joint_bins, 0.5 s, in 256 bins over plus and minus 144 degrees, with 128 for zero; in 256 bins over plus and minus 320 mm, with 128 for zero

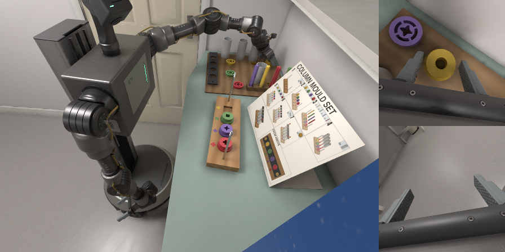R joints -2 6 -22 34 -67 -106 79, 16 -327 367, -71 -60 -37, -47 79 -39, 110. L joints 106 39 -120 47 -52 -3 -50, 766 576 905, 56 30 -77, 47 -88 0, 65. Torso joints 584. Base. Camera 447 -599 1487, -11 66 -74, 98 18 2

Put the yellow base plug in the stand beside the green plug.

128 128 128 128 128 128 128 255 128 128 128 128 128 128 128 102 128 128 128 128
